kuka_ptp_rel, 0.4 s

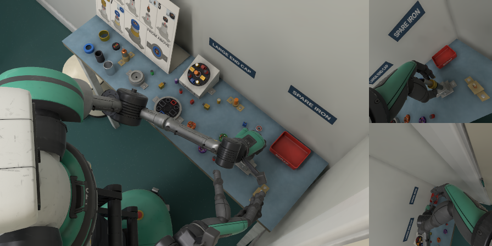R joints 17 13 -20 139 22 -82 110, 436 -11 378, 34 92 -22, 80 -40 -44, 96, tips 15 -12 123, 21 106 124, 4 106 125, -13 107 122, -28 104 102. L joints 32 18 -39 94 -3 -96 70, 527 148 108, 0 1 -100, -79 -61 -1, 28, tips 14 -25 124, 24 -69 125, 6 -67 125, -10 -42 56, -22 -42 51. Torso joints 390. Base. Camera 320 -202 1166, 2 41 -91, 99 -11 -3

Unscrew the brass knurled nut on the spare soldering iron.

R: PTP_REL {A1 -0.06, A2 0.08, A3 0.29, A4 -0.05, A5 0.30, A6 0.09, A7 -0.12}
L: PTP_REL {A1 0.33, A2 14.88, A3 -0.15, A4 3.30, A5 31.14, A6 26.01, A7 -41.50}
L: GRIP(32.8)
L: SET_middle({middle_x 0.0, middle_y -1.0, middle_z 0.0})
L: SET_ring({ring_x 0.0, ring_y 0.0, ring_z 4.6})
L: SET_little({little_x 0.6, little_y 2.3, little_z 4.9})
